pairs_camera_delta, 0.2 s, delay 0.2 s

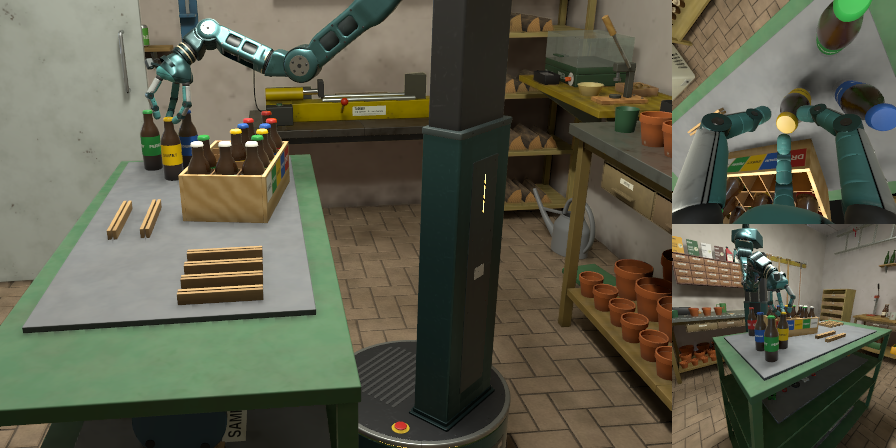R -447 -287 1815, -23 95 20, 81 8 58, 36, tips 0 -26 152, 23 13 153, -23 13 153. Base. Camera 1422, -1 -93 -36

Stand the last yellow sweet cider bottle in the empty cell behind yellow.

position x=+0 y=+8 z=+3 rotation rx=+0.0 ry=+0.0 rz=+0.1 grip=-27 thumb thumb_x=+0 thumb_y=+10 thumb_z=+1 index index_x=-5 index_y=-3 index_z=-1 middle middle_x=+9 middle_y=-5 middle_z=+0 | base forward=+0 left=+0 turn_left=+0.0
